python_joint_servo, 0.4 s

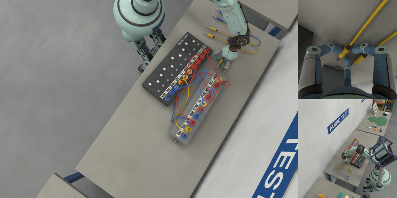R joints -3 42 90 -19 43 18, 539 -24 853, 0 -21 -98, 100 -1 1, 28, tips 0 -22 133, 19 11 132, -19 11 133. Torso joints 277. Base. Camera 433 -695 2143, -11 17 -98, 84 54 0
arm.servo_j([-0.052, 0.731, 1.563, -0.327, 0.747, 0.310])
arm.gripper.move(0.028)
arm.move_thumb(0.000, -0.022, 0.133)
arm.move_index(0.019, 0.011, 0.132)
arm.move_middle(-0.019, 0.011, 0.133)
torso.move(0.277)
base.move(0.000, 0.000, 0.000)

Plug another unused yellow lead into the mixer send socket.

arm.servo_j([-0.051, 0.742, 1.559, -0.330, 0.743, 0.313])
arm.gripper.move(0.016)
arm.move_thumb(0.000, -0.019, 0.133)
arm.move_index(0.013, 0.007, 0.133)
arm.move_middle(-0.012, 0.007, 0.133)
